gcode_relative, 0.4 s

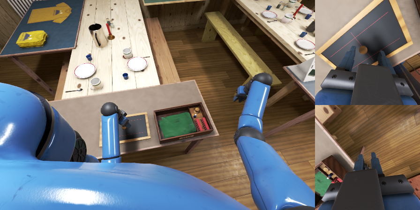R 688 -327 162, 17 1 -98, 8 -100 0, 22. L 354 316 89, 14 -6 -99, -33 -94 1, 62. Base. Camera 95 20 867, 49 15 -86, 29 -96 0

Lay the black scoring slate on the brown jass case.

T2 G91 G1 X-8.0 Y13.6 Z-1.0 A0.2 B0.4 C0.7 S62.4
